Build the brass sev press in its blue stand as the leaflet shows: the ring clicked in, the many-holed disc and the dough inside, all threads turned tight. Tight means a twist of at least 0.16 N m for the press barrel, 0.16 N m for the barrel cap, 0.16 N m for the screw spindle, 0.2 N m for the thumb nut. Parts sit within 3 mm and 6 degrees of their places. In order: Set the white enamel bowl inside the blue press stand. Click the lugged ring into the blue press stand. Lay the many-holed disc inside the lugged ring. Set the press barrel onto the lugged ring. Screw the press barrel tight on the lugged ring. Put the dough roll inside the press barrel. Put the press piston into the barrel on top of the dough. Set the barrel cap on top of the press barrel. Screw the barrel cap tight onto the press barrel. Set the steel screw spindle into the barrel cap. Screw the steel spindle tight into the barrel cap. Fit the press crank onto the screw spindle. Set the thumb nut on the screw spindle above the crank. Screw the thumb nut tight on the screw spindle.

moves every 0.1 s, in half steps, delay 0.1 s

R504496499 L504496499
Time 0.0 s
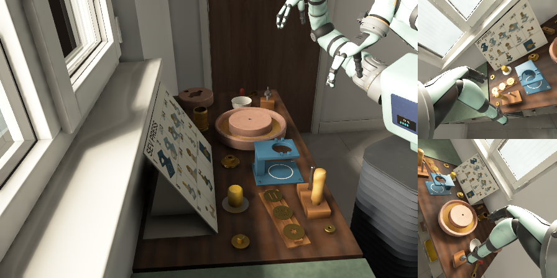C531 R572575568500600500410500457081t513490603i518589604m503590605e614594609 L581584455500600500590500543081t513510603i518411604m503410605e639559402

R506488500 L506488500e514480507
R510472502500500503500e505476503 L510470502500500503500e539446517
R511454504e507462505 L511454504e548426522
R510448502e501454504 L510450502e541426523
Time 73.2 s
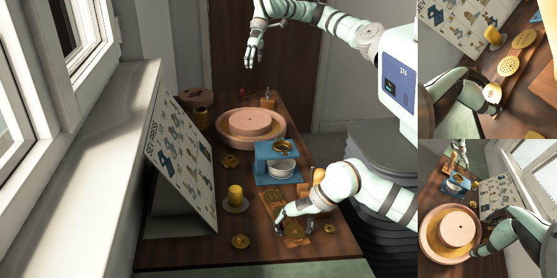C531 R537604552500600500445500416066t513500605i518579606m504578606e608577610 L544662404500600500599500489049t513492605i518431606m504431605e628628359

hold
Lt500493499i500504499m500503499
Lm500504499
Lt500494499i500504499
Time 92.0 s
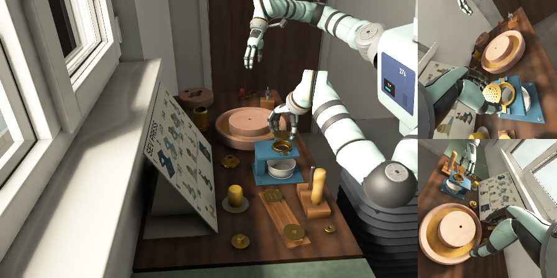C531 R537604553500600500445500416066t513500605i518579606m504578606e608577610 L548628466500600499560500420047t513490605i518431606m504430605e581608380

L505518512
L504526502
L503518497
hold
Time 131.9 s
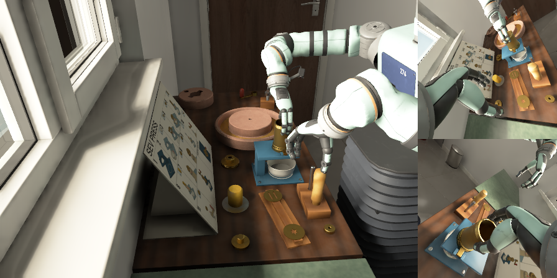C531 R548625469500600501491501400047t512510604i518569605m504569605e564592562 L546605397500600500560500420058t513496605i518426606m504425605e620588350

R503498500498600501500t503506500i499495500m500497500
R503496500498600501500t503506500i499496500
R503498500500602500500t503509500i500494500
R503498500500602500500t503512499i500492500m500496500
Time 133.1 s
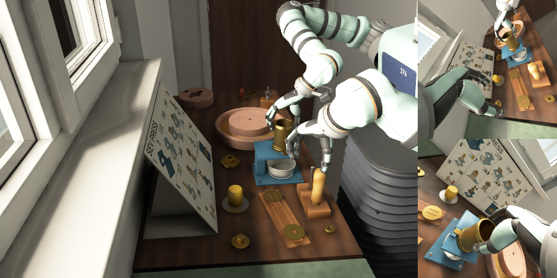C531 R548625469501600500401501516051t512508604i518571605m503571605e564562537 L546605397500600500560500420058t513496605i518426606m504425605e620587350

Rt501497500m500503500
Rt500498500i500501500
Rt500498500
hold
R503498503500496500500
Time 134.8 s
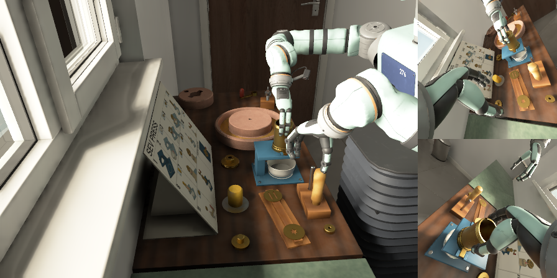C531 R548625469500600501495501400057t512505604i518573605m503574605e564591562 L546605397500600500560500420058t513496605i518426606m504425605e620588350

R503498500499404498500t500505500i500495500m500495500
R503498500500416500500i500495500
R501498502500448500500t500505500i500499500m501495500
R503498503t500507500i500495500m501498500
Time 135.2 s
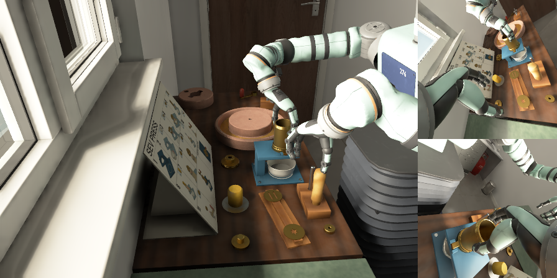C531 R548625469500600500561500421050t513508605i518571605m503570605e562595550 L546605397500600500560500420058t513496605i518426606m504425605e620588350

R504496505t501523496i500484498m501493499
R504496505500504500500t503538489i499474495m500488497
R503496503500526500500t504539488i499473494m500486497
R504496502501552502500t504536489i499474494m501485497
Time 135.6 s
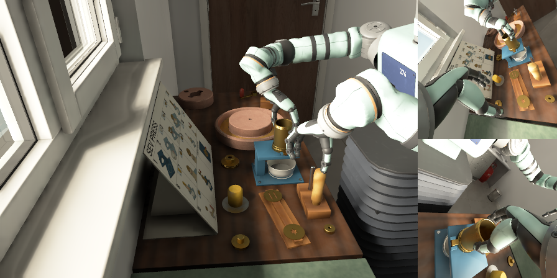C531 R548625469501600500567499426046t512511604i518569605m503569605e561595549 L546605397500600500560500420058t513496605i518426606m504425605e620587350

R504496502501576502500t504530492i499479496m501488498
R501498502500594500500t503524495i499483497m501491498
R503498503500600500500t503517497i498488498m500493499
R504496502498600501500t502513498i498491499m500495499
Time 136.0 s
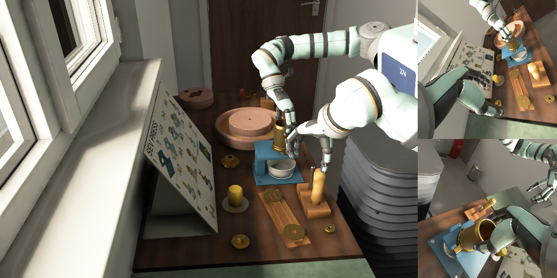C531 R548625469500600501519501402045t512511605i519569605m503568605e563593559 L546605397500600500560500420058t513496605i518426606m504425605e620587350

R503498500498600501500t502509499i499493499m500496499e502462514
R501498502500600500500t502507500i499494500
R503496500500600500500t502509500i500493500
R503496500500602500500t502514498i499490499m501495499
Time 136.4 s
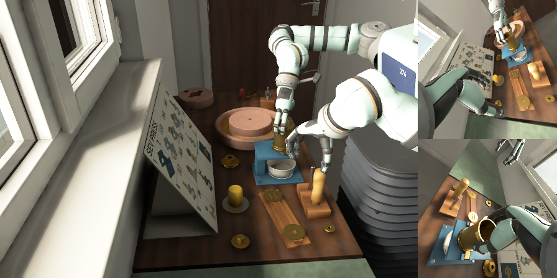C531 R548625469501600501447501415047t513509604i518569605m503569605e564584563 L546605397500600500560500420058t513496605i518426606m504425605e620588350

R501496502500602500500t503522496i499485498m501492499
R501496502501600502500t505527494i499482497m500490498
R501496502503598503500t508526495i499483497
R501496502503588503500t510524496i498484498
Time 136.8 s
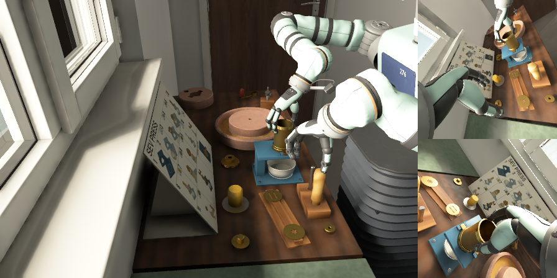C531 R548625468502600499403501475046t508511604i519568605m504569605e562570549 L546605397500600500560500420058t513496605i518426606m504425605e620588350

R501494502501554502500t516521497i497487498m500491499
R503494500501522502500t519516499i496489499m500495500
Rt518511500i497492499m500496500
Rt514508500i497494499m500497499
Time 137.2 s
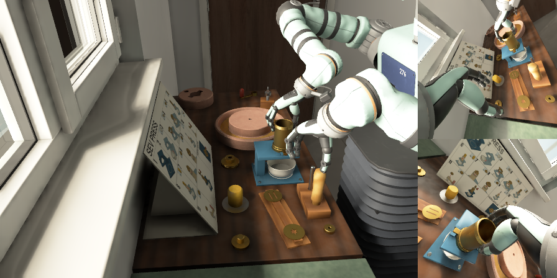C531 R548625469500600500401500515044t503511604i520568605m503567605e564561538 L546605397500600500560500420058t513496605i518426606m504425605e620588350

Rt507506500i498496499m500498499
R503496500500502500500t500503500i500498500m500499500
Rt497500500i501500500m500499500
Rt498500500i501500500m501500500
R501498502t499499500i500501500m501501500
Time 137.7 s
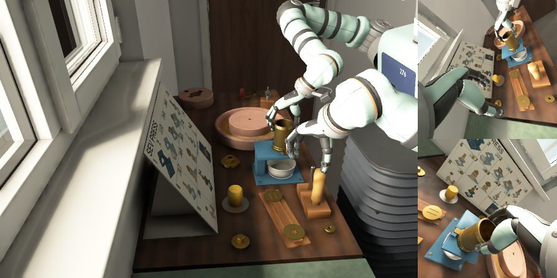C531 R548625469500600500401500516049t508509604i519570605m502570606e564561537 L546605397500600500560500420058t513496605i518426606m504425605e620588350

Rt500498500i500502500m500502500
Rt501494500i500505500m500505500
Rt503494500i499505500m500505500
Rt504496500i499503500m500503500
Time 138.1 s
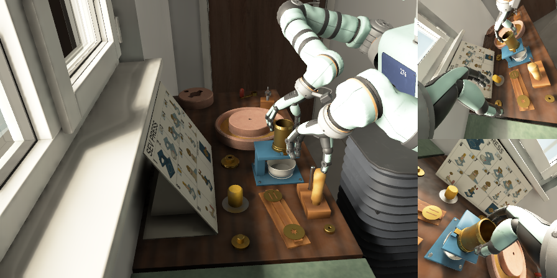C531 R548625468500600500401500516056t507505604i519574605m503573606e564561537 L546605397500600500560500420058t513496605i518426606m504425605e620588350

Rt504499500
Rt503501500
Rt502501500
hold
Rm501500500
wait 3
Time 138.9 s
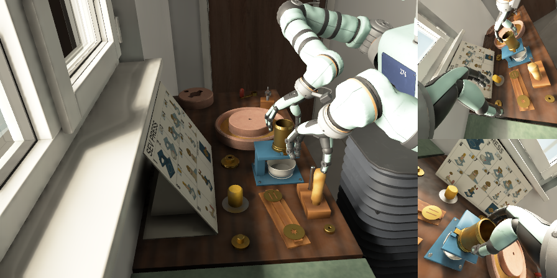C531 R548625468500600500401500516059t512504604i518575605m504575606e564561537 L546605397500600500560500420058t513496605i518426606m504425605e620588350

hold
R503476503 L492506512500496500500t500499500m500501500
R502458506500498500500 L478520527500492500500t500493500i500504500m500503500
R495448525500490500500 L465532541500488500500t500498500i499500500m500501500
R485444550500482500500e501500574 L454544554500482500500t500492500i500505500m500503500e470520508
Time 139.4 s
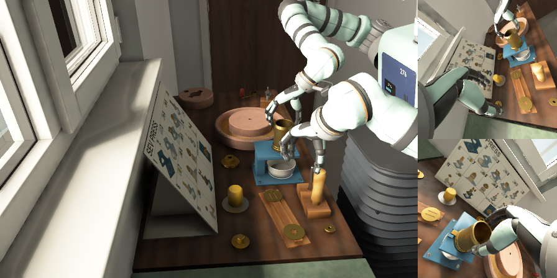C531 R548620469500600500401500514059t512504604i518575605m504575606e565558538 L542608400500600500563500422053t513493605i518427606m504427605e617589351

R476460576500472500500 L446550563501480502500t500503500i500499500m500499500e440546528
R472478593500464500500 L443552566500480503500e432564538
R469484599500462500500 L442552567498480501500m500499500e436556542
R470486600500462500500 L443554563498478501500
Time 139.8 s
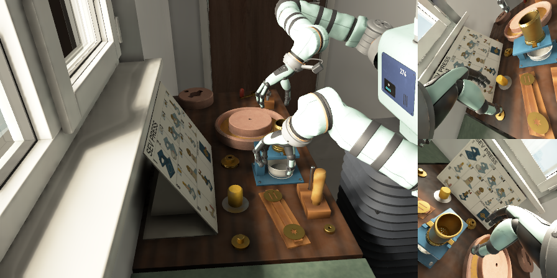C531 R542612486500600500400500492059t512504604i518575605m504575606e567561560 L530620413501600500574500432054t513494605i518427606m504426605e605598356

R472486599500462500500 L443554563500478503500
R473486597500462500500 L443554563500480503500
R471486597500462500500 L446550560500480503500
R469486599502460499500 L454546554500482503500
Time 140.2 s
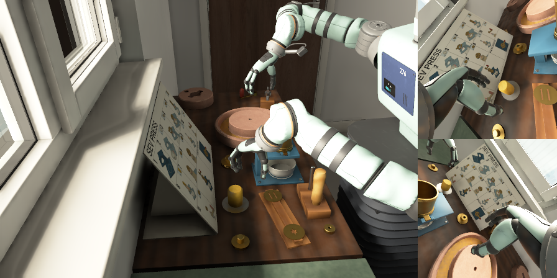C531 R536610508500600499407500464059t512504604i518575605m504575606e577570586 L517632427501600500583499445056t513495605i518427606m504426605e592607367

R469486599502460499500 L465534541500486503500
R471486597500462500500 L478520527500490503500
R472486596501462502500 L491508514
R474486595501460502500 L500502503
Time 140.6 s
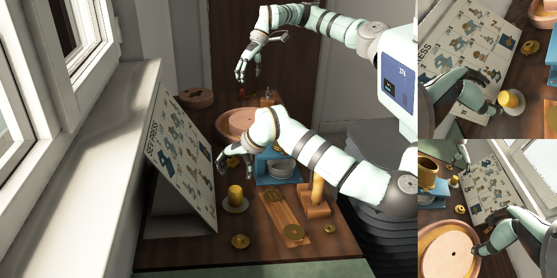C531 R529607530501600500421500438059t512504604i518575605m504575606e591574600 L510639435500600500588500453056t513495605i518427606m504426605e585612376

R472486590500462500500
R475488580500466500500
R482490561501476502500
R489492539501484502500
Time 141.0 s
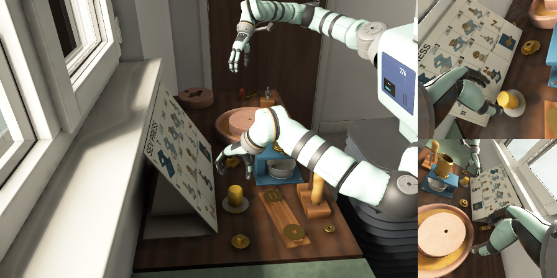C531 R523605548501600499440499420059t512504604i518575605m504575606e597576604 L510639435500600500588500453056t513495605i518427606m504426605e585612377

R496494520503492500500
hold
hold
hold
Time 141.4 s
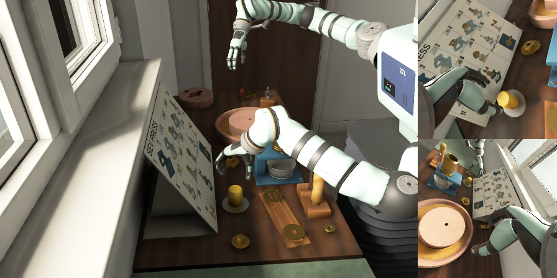C531 R522604552500600500445500417059t512504604i518575605m504575606e597577604 L510639435500600500588500453056t513495605i518427606m504426605e585612377

hold
hold
R502498496
hold
R503496497
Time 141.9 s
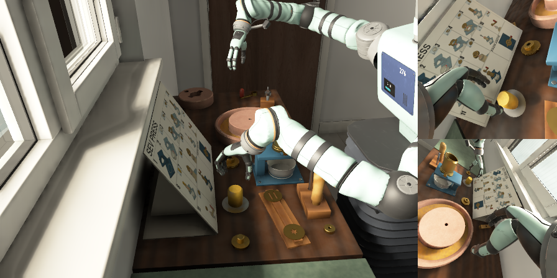C531 R522605552501600500445500417059t512504604i518575605m504575606e596577604 L510639435500600500588500453056t513495605i518427606m504426605e585612377

hold
hold
L500516500
L500536500
L500546500
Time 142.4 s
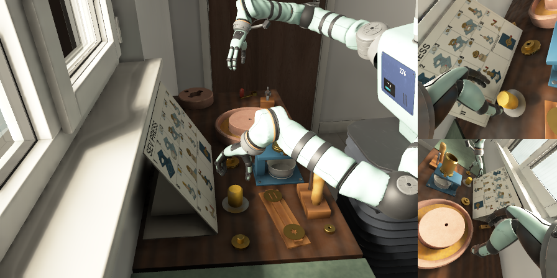C531 R522604552500600500445500417059t512504604i518575605m504575606e596577604 L510641435500600500588500453056t513495605i518427606m504426605e585613377

L502546499
L503538500
L503526500
L503512500
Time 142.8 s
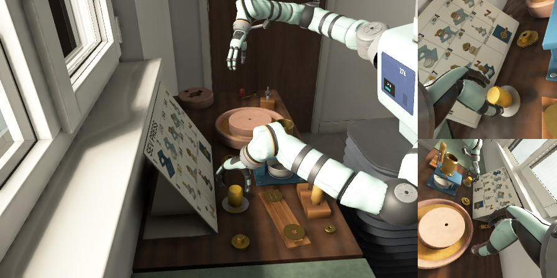C531 R522605552501600500445500417059t512504604i518575605m504575606e596577604 L510651435500600500588500453056t513495605i518427606m504426605e587618378

hold
hold
Lt500498500i500501500m500503500
L502496499t500493500i500507500m500508500
Lt500489500i500510500m500512500
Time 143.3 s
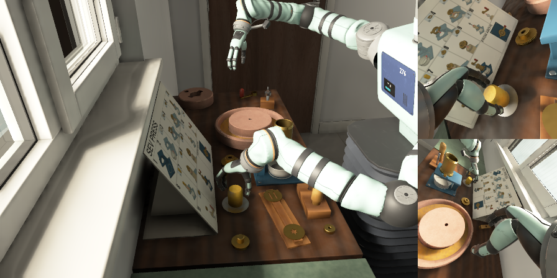C531 R522605552500600500445500417059t512504604i518575605m504575606e596577604 L510653435500600500588500453055t513495605i518427606m504427605e587619378

Lt500489500i500511500m500511500
Lt500495500i500505500m500506500
Lt500500499m500501499
Lt500495499i500504499m500502499
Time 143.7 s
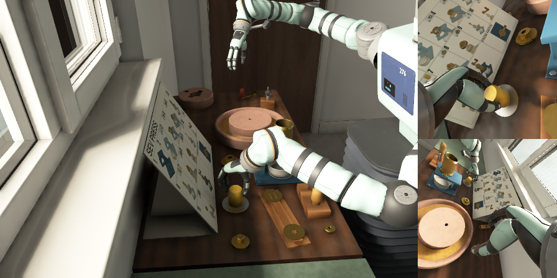C531 R522605552500600500445500417059t512504604i518575605m504575606e596577604 L510653435500600500588500453037t513487605i518437606m504438606e587619378

Lt500489498i500507498m500503498
Lt501486498i500508498m500504499
Lm500504499
Lt501486497i499508498m500506499
Li499509499
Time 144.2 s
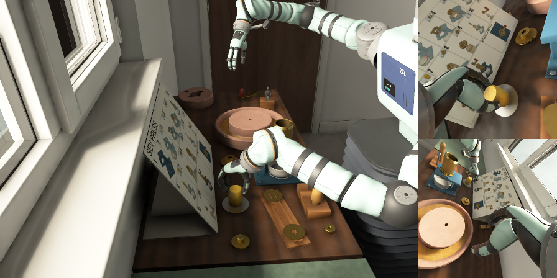C531 R522605552500600500445500417059t512504604i518575605m504575606e596577604 L510653435500600500588500453033t513484604i518438605m504438605e587619378

Lm500506499
hold
hold
hold
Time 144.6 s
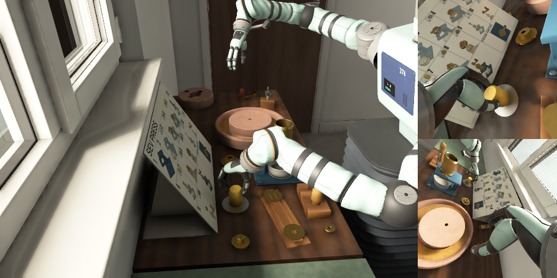C531 R522605552500600500445500417059t512504604i518575605m504575606e596577604 L510653435500600500588500453030t513482604i517440605m503440605e587619378

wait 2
Lt500491498m500504499
Lt500491499i500506499
Lt500492499m500503499
Li500505499
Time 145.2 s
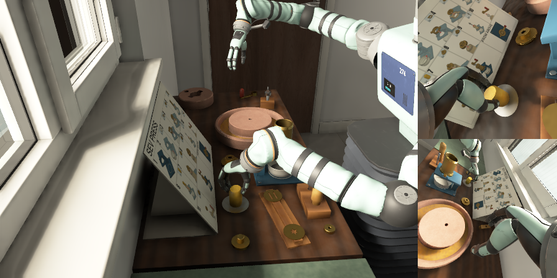C531 R522605552500600500445500417059t512504604i518575605m504575606e596577604 L510653435500600500588500453029t513482604i517441605m503441605e587619378

Lt500493499
Lt500494499i500504499m500502499
Lt500495499i500503499
hold
L502496499t500494499m500502500
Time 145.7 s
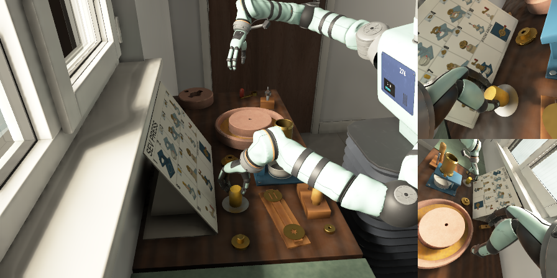C531 R522605552500600500445500417059t512504604i518575605m504575606e596577604 L510653435500600500588500453030t513483604i517441605m503441605e587619378

Lt500491499i500505499m500503500
Lt500489498i500507499m500504499
Lt500489498
Lt500488498i500508499m500506499
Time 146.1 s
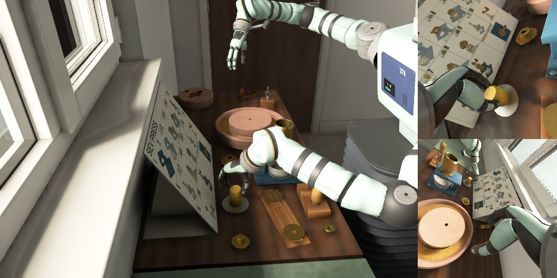C531 R522605552500600500445500417059t512504604i518575605m504575606e596577604 L510653435500600500588500453030t513482604i517440605m503440605e587619378

L503486497t500491498i500506498m500505499
L503468497t500493499i500505499m500504499
L503444503502500499500t500495499i500503499m500503499
L505420509t500496500i500502500
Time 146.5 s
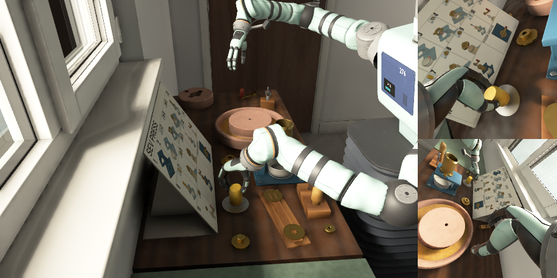C531 R522605552501600500445500417059t512504604i518575605m504575606e596577604 L510650435500600500588500453029t512483604i518441605m503441605e587618378

L511408522500492500500m500502500
L517410541500480500500t500496500
L525416553500474500500i500502500
L533420559500472500500t500497499m500502499
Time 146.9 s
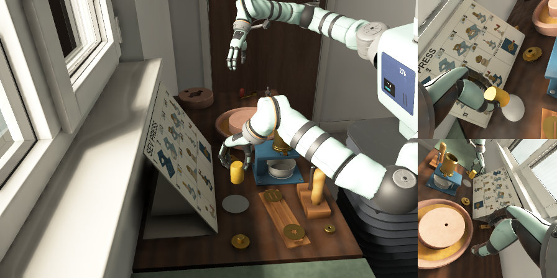C531 R522604552500600500445500417059t512504604i518575605m504575606e596577604 L512633440500600500591500459030t512484605i518441605m503441606e582608378

L541424560500472500500i500501499
L551430556500474500500t501498499e468450530
L563434551502478499500i500501500
L572440546502480499500t501493499i500503500
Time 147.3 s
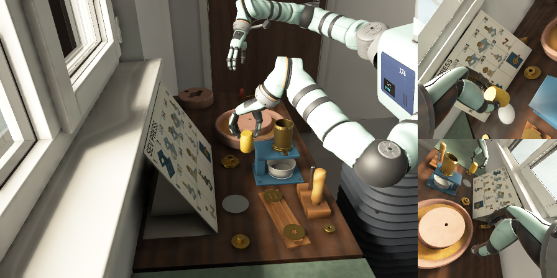C531 R522605552501600500445500417059t512504604i518575605m504575606e596577604 L521617453500600500598500479031t512485604i518441605m503441605e575597384

L578444544499482498500t501488498i500506499m500503499
L579446542500482497500t501484497i500508498m500505498
L578452541502482499500t500486497
L574464539500482497500t500489498i499507499
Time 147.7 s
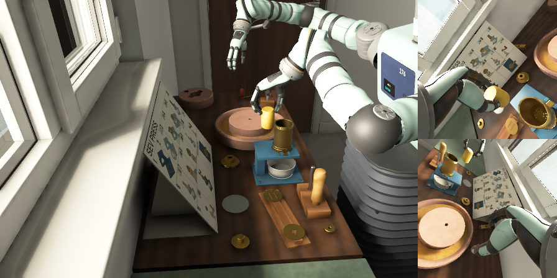C531 R522605552501600500445500417059t512504604i518575605m504575606e596577604 L536605463499600500600501493030t513483604i518441605m503441605e571580389

L553486528500488497500t500490499i499506499m501504499
L526512512t500491499i500505499e493502514
L508520501t500493499i500504499m501503499
L502510496t500495499i500503499
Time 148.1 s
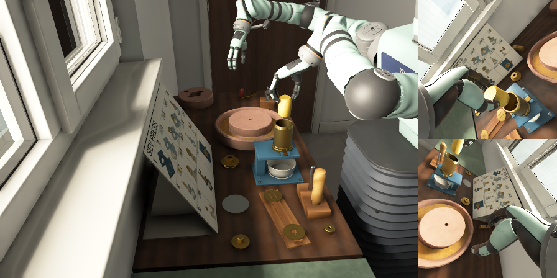C531 R522605552500600500445500417059t512504604i518575605m504575606e596577604 L548602469500600500600500502029t513483605i517441605m504441605e570569395

Lt500496499i500502499m500502499
Lt500497500i500501500m500502500
hold
L503496500500498500500t501493499i500503500
